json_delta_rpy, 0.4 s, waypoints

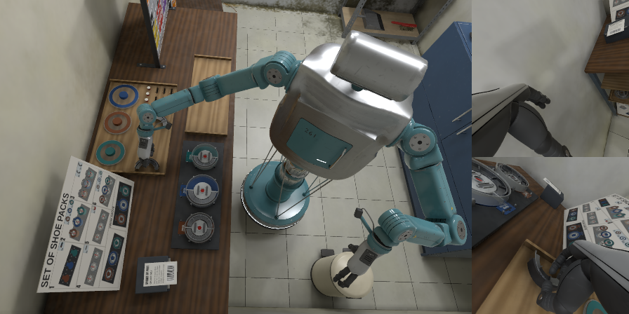R 432 -573 33, 0 0 -100, 95 31 0, 7, tips 18 31 106, 18 63 108, 7 43 74. L 445 251 270, 0 0 -100, -100 0 0, 96, tips 15 12 123, 21 -106 124, 4 -106 125. Base. Camera 724 -82 1176, -40 -14 -90, -52 85 9

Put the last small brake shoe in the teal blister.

{"right": {"position": {"x": -0.3, "y": 0.4, "z": -13.0}, "rotation": {"roll": -0.1, "pitch": 0.0, "yaw": 0.0}, "thumb": {"thumb_x": 0.0, "thumb_y": -0.2, "thumb_z": 0.0}, "index": {"index_x": 0.0, "index_y": 0.1, "index_z": 0.0}, "middle": {"middle_x": 0.0, "middle_y": 0.8, "middle_z": -0.7}}, "base": {"forward": 0.0, "left": -0.1, "turn_left": 0.0}}
